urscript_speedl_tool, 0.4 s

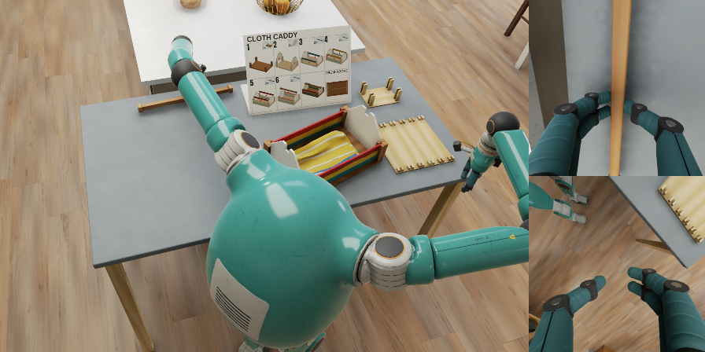R 634 1001 828, 2 100 4, 45 -4 89, 30, tips 0 -24 145, 12 23 146, -12 23 147. L -245 1199 1385, -1 100 1, 35 1 -94, 13, tips 0 16 145, 12 -14 146, -12 -14 146. Base. Camera 2090, 4 77 64, 100 -5 0

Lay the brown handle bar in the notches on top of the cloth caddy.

speedl(in_tool([0.000, 0.000, 0.000, 0.00, 0.00, 0.00]), a=5) # right
rq_move(194) # right
set_thumb([0.000, 0.000, 0.000]) # right
set_index([0.000, 0.000, 0.000]) # right
set_middle([0.000, 0.000, 0.000]) # right
speedl(in_tool([-0.033, 0.045, -0.089, 0.00, 0.00, 0.00]), a=5) # left
rq_move(255) # left
set_thumb([0.000, 0.000, 0.000]) # left
set_index([0.000, 0.000, 0.000]) # left
set_middle([0.000, 0.000, 0.000]) # left
set_base([0.000, 0.000, 0.000])
